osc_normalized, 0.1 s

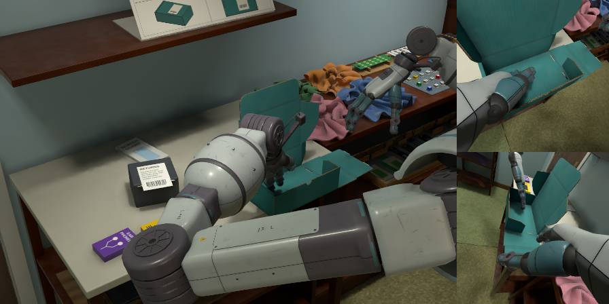R 669 -311 921, -10 -2 -99, 45 89 -6, 81, tips 88 49 142, 33 151 142, 5 149 152. L 585 61 866, -52 -36 -77, -85 17 49, 35, tips 72 -128 92, 38 -177 120, 6 -190 125. Base. Camera -287 881 1732, 70 -48 -52, -57 -82 -2

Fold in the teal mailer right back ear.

[0.000, 0.000, 0.000, 0.000, 0.000, 0.000, 0.38, -0.063, 0.043, -0.026, 0.006, 0.018, -0.011, 0.000, 0.009, -0.010, 0.000, 0.000, 0.000, 0.000, 0.000, 0.000, 0.65, 0.000, 0.000, 0.000, 0.000, 0.000, 0.000, 0.000, 0.014, 0.006, 0.000, 0.000, 0.000]
